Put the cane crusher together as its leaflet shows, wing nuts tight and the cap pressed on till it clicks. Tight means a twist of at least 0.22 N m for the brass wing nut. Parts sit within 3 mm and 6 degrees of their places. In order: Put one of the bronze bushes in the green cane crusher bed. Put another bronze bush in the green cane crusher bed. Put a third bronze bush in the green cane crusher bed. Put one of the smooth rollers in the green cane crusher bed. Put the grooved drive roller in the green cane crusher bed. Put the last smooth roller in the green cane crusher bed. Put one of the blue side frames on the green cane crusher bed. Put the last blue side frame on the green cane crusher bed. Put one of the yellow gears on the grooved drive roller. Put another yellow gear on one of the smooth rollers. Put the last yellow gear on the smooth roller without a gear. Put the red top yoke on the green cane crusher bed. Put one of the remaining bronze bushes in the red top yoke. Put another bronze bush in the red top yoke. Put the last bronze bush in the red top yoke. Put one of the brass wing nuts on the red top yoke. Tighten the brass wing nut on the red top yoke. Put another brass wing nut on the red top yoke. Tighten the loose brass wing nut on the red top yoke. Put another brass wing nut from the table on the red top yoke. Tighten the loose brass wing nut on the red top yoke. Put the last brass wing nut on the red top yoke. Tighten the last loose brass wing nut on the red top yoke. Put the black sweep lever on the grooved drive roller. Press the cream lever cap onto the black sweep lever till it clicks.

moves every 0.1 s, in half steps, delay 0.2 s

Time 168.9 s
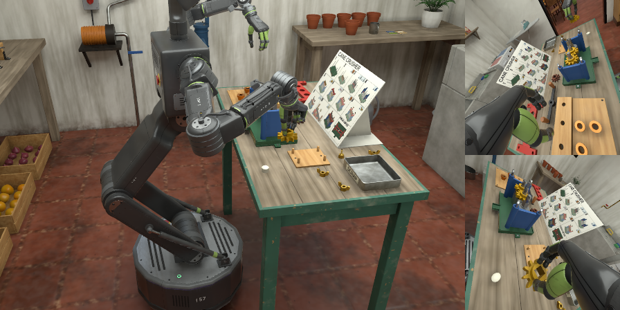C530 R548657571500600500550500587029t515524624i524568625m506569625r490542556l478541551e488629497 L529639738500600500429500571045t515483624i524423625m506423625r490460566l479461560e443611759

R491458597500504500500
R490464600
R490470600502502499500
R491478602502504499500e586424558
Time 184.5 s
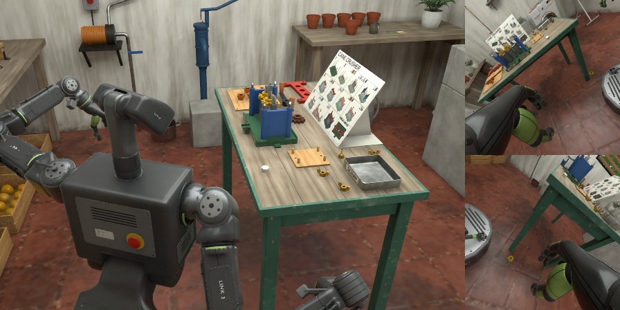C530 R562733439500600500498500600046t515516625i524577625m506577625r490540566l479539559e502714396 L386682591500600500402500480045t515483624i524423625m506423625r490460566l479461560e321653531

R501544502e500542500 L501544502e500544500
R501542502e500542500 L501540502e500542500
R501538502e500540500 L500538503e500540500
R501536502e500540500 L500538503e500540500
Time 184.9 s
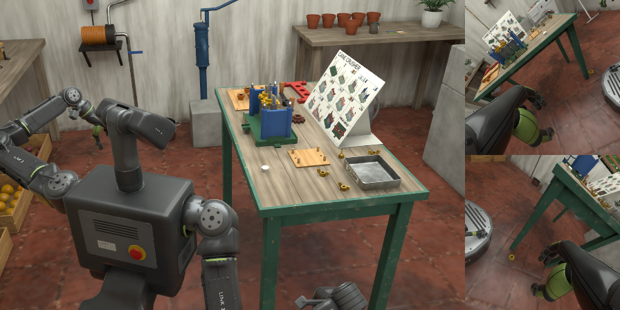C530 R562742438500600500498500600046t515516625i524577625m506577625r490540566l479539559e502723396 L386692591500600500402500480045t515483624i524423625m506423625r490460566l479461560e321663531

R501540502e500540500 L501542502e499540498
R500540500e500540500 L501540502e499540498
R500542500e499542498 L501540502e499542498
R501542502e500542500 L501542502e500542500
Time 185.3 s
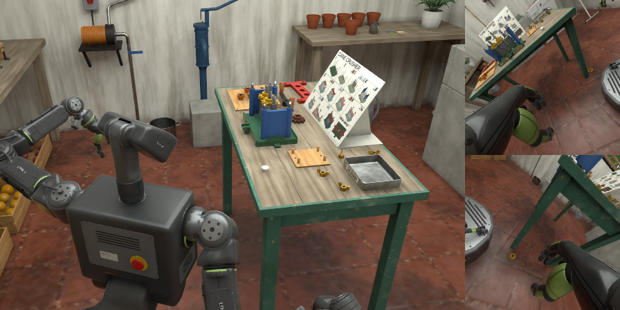C530 R562751438500600500498500600046t515516625i524577625m506577625r490540566l479539559e502732396 L386701591500600500402500480045t515483624i524423625m506423625r490460566l479461560e321671531

R501540502e500542500 L501542502e499542498
R501540502e500542500 L501540502e499542498
R500542500e500542500 L501542502e499544498
R500544500e498542501 L501544502e499544498
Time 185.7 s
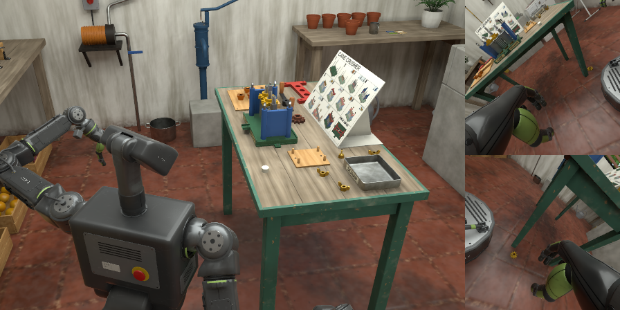C530 R562760439500600500498500600046t515516625i524577625m506577625r490540566l479539559e502741396 L386710591500600500402500480045t515483624i524423625m506423625r490460566l479461560e321681531

R501538502e500540500 L501540502e499540498
R501538502e500540500 L501540502e499540498
R501538502e499540498 L501538502e499540498
R500540500e499540498 L501538502e499540498
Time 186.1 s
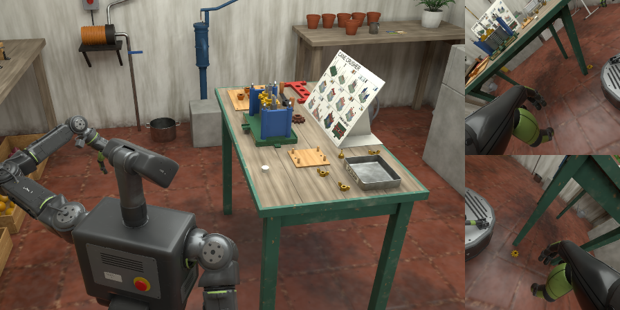C530 R562769438500600500498500600046t515516625i524577625m506577625r490540566l479539559e502750396 L386719591500600500402500480045t515483624i524423625m506423625r490460566l479461560e321690531

R500538500e500540500 L501538502e499542498
R501536502e500540500 L500538500e499540498
R501530502e502536499 L498532501e500538500
R501524502e503532498 L501524502e500532500
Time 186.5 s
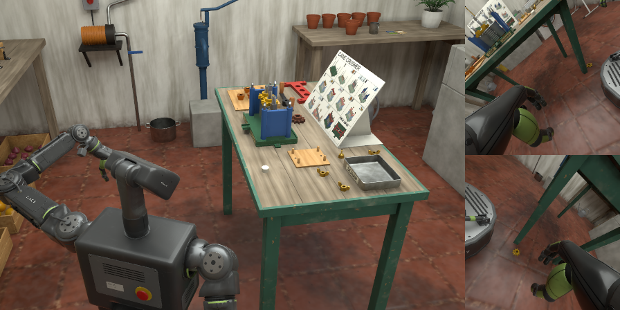C530 R562777438500600500498500600046t515516625i524577625m506577625r490540566l479539559e502759396 L386728591500600500402500480045t515483624i524423625m506423625r490460566l479461560e321698531

R500518500e502522499 L501518502e500522500
R500510500e499512498 L501510502e500512500
hold
hold
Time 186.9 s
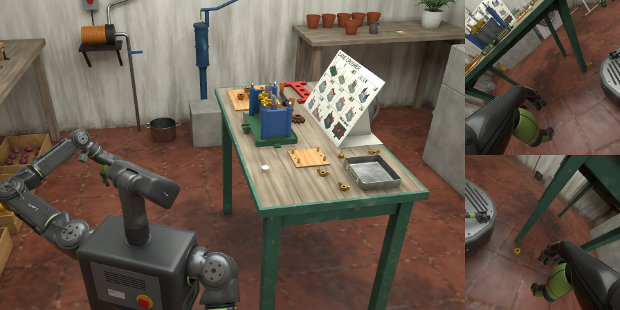C530 R562781438500600500498500600046t515516625i524577625m506577625r490540566l479539559e503764396 L386731591500600500402500480045t515483624i524423625m506423625r490460566l479461560e322704531

R501504504i500501500m500501500
R500518513t500499500
R497534522500502500500
R495554536500504500500
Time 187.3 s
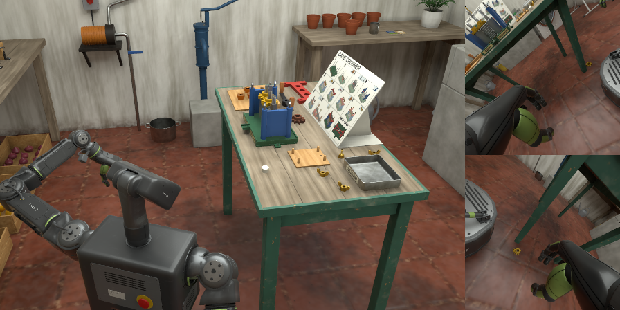C530 R562783439500600500498500600047t515516625i524578625m506578625r490540566l479539559e502765396 L386731591500600500402500480045t515483624i524423625m506423625r490460566l479461560e322704531

R493574548500506500500
R492586556500506500500
R492588559500504500500
R492588559500506500500
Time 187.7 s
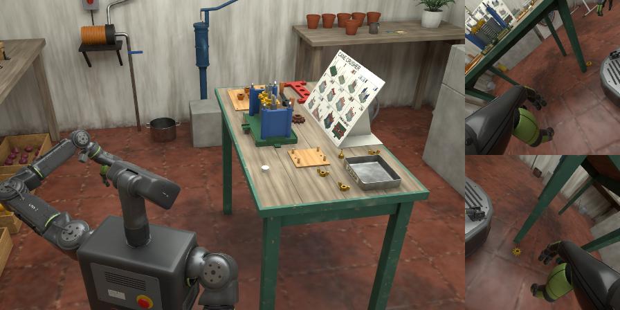C530 R561798449499600500502500600048t515515625i524578625m506578625r490540566l479539559e498772402 L386732591500600500402500480045t515483624i524423625m506423625r490460566l479461560e322704531

R492590559500506497500e473538548
R493592560500506497500e474538552
R492590559500506500500e480532550
R492590559500506500500e482528549
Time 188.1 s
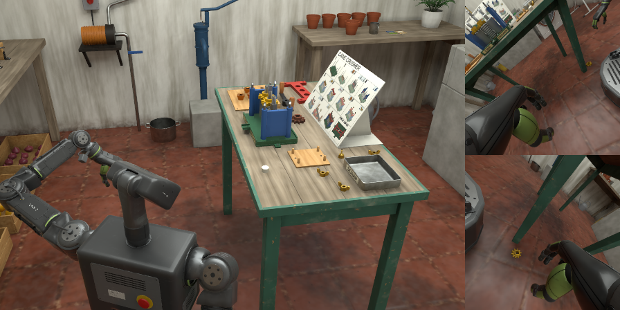C530 R559818462500600500506500600048t515515625i524578625m506578625r490540566l479539559e493780412 L386732591500600500402500480045t515483624i524423625m506423625r490460566l479461560e322704531

R492588559500506500500e490520533
R492590559500506500500e506506511
R490590557500506497500e519498496
R490590557500506497500e529498496
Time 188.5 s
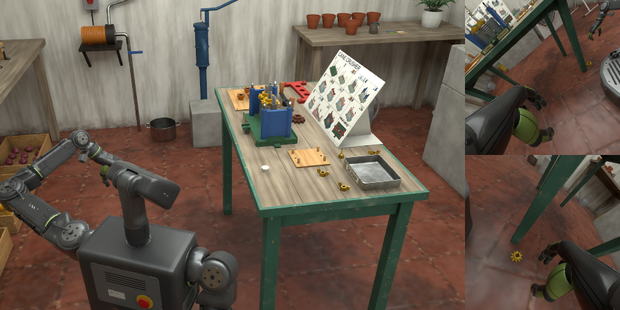C530 R557838475499600500510500599048t515515625i524578625m506578625r490540566l479539559e492784419 L386732591500600500402500480045t515483624i524423625m506423625r490460566l479461560e322704531

R491590554500506500500e538500504
R494586552e547500510
R493582548500504500500e540506523
R494578545
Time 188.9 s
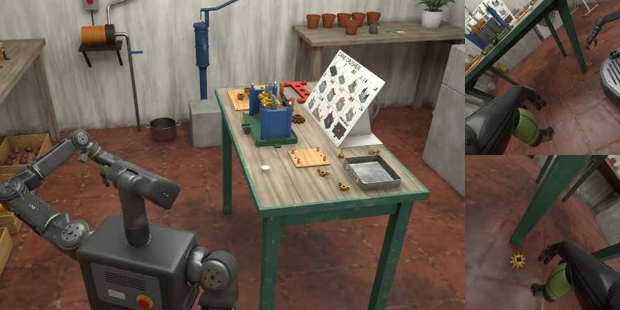C530 R555858488499600500513500599048t515515625i524578625m506578625r490540566l479539559e500784420 L386731591500600500402500480045t515483624i524423625m506423625r490460566l479461560e322704531

R495576544
R494574542502500499500
R494570539
R494554532
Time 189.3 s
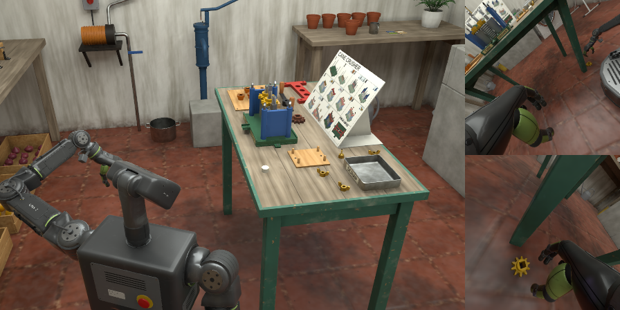C530 R554875497499600500515500599048t515515625i524578625m506578625r490540566l479539559e505788432 L386732591500600500402500480045t515483624i524423625m506423625r490460566l479461560e322704531

R497538522
R498518511
hold
R500500500
